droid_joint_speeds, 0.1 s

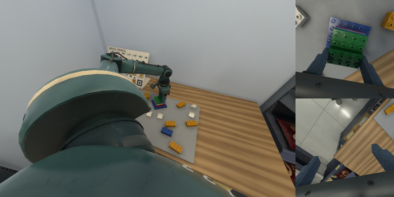R joints 112 35 -80 113 -63 103 -97, 346 -102 388, 0 0 -100, 0 100 0, 110. L joints 62 74 -81 84 84 -72 -5, 428 491 65, -1 1 -100, 27 96 0, 63. Torso joints 500. Base. Head 60 43. Camera 70 72 573, 36 63 -69, 87 -50 0

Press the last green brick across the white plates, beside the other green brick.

[0.00, 0.00, 0.00, 0.00, 0.00, 0.00, 0.00, 0.00, -0.01, 0.01, 0.00, -0.01, 0.00, 0.02, -0.02, 0.52, 0.000, 0.000, 0.000, 0.00, 0.00, 0.00]
